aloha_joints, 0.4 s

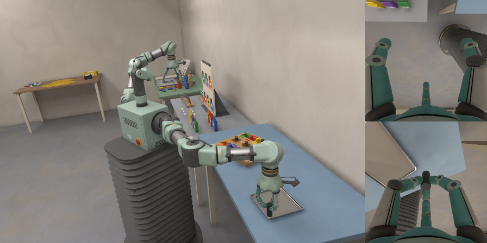R joints 83 117 -83 71 -123 111 -83, 75 -779 926, 0 0 -100, -100 -2 0, 16, tips 0 -16 146, 13 7 146, -15 9 146. L joints 140 36 -122 68 -104 134 -114, 502 316 1216, 0 0 -100, 0 -100 0, 142, tips 0 82 147, 71 -41 147, -71 -41 147. Torso joints 309. Base. Camera -664 -1255 1648, 56 74 -37, 76 -64 -11
[2.442, 0.628, -2.126, 1.190, -1.816, 2.336, -1.985, 1.00, 0.000, 0.082, 0.147, 0.071, -0.041, 0.147, -0.071, -0.041, 0.147, 1.441, 2.044, -1.449, 1.231, -2.146, 1.938, -1.454, 0.11, 0.000, -0.016, 0.146, 0.013, 0.007, 0.146, -0.015, 0.009, 0.146, 0.309, 0.000, 0.000, 0.000]

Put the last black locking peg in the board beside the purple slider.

[2.440, 0.630, -2.123, 1.194, -1.816, 2.333, -1.979, 1.00, 0.000, 0.082, 0.147, 0.071, -0.041, 0.147, -0.071, -0.041, 0.147, 1.506, 2.048, -1.441, 1.632, -2.201, 2.005, -1.101, 0.01, 0.000, -0.005, 0.141, -0.001, -0.001, 0.138, -0.001, 0.000, 0.138, 0.310, 0.000, 0.000, 0.000]
